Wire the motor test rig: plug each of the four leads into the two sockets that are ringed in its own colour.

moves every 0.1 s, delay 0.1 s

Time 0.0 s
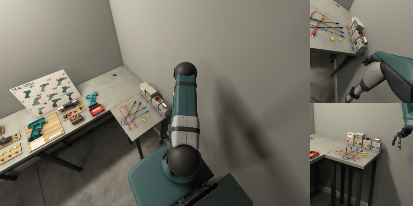C553 R525720348500600500511500599096t515488623i521606624m504606625e530589360

hold
Rm500498500
Ri498500500m500481499
Ri496500500m500456485
Ri495500500m501445462
Rm502459456
Ri498500500m502483469
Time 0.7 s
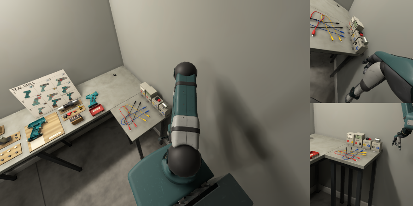C553 R525720348500600500511500599076t515488623i517605624m505552599e530589360

hold
Rm500499494
Rm500500496
R500502500m500500497
R500509500e500509500
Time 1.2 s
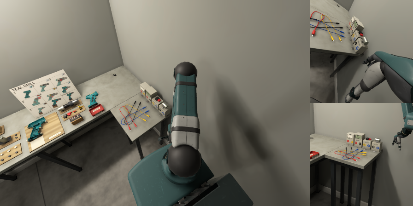C553 R525720348500600500511500599072t515488623i516605624m506544575e530589360

R500517500e500518500
R500524500e500525501
R500524500e500525501
R500524500e500525501
R500521500e500521500
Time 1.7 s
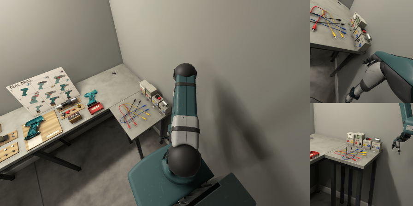C553 R525722348500600500511500599072t515488623i516605624m506544575e530590361

R500520500e500520500
R500520500e500519500
R500516500e500516498
R500509500e500508498
hold
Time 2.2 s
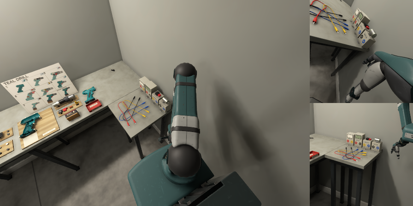C553 R525721348500600500511500599072t515488623i516605624m506544575e530590361

hold
hold
hold
hold
R500500500 B500500503
B500500511
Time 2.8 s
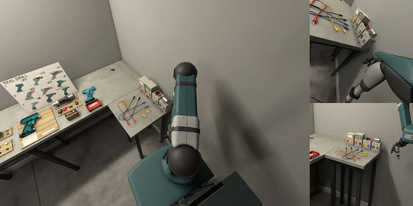C553 R525720348500600500511500599072t515488623i516605624m506544575e530590360

B500500521
B500500531
B500500540
B500500549
R499500500 B500500557
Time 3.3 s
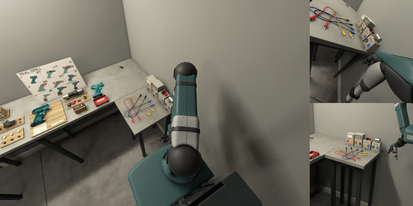C553 R525720348500600500511500599072t515488623i516605624m506544575e532590360

B500500564
B500500570
B500500575
B500500579
B500500583
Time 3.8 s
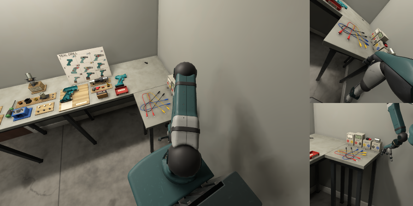C553 R525720348499600500511500599072t515488623i516605624m506544575e533590360

B500500585
B500500587
B500500587
B500500586
B500500584
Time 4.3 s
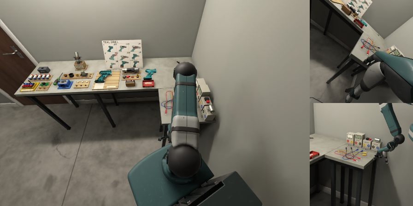C553 R525720348499600500511500599072t515488623i516605624m506544575e533590360

B500500580
B500500576
B500500569
B500500564
B500500557
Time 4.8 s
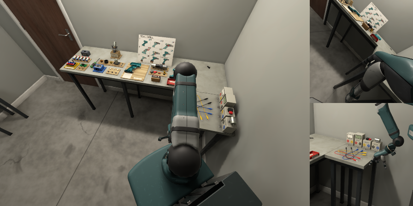C553 R525720348499600500511500599072t515488623i516605624m506544575e532590360

B500500549
B500500540
B500500531
B500500521
R501500500 B500500511
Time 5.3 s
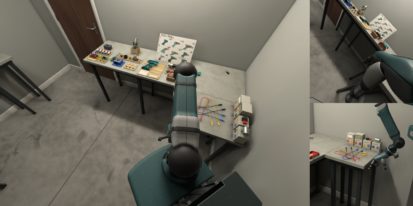C553 R525720348499600500511500599072t515488623i516605624m506544575e531590360

B502500504
B508500500
B516500499
B525500499
B534500500
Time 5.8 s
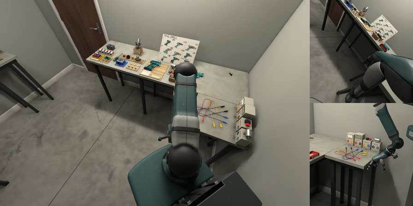C553 R525720348500600500511500599072t515488623i516605624m506544575e530590360

B543500500
B550500500
B556500500
B562500501
B566500501
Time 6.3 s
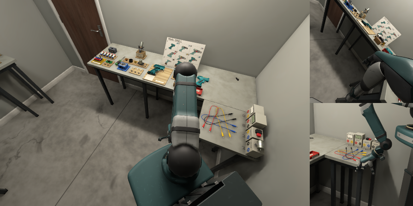C553 R525720348500600500511500599072t515488623i516605624m506544575e532590358

B571500501
B573500500
B575500500
B575500500
B574500500
